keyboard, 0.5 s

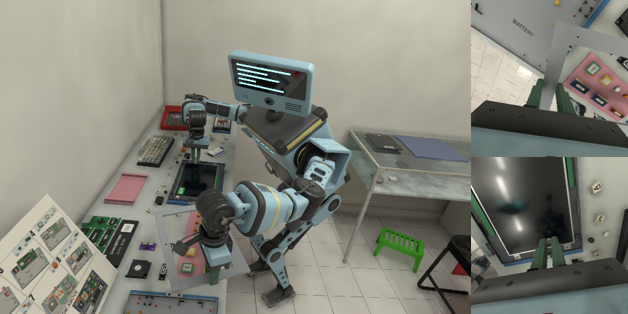R -124 695 1215, -1 100 0, -100 -1 3, 10. L -6 629 526, 1 100 0, -36 1 93, 26. Base. Camera 742, 4 48 88, 100 -9 0

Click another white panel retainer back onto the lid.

R> d79 f7 w30 x10 L> x26
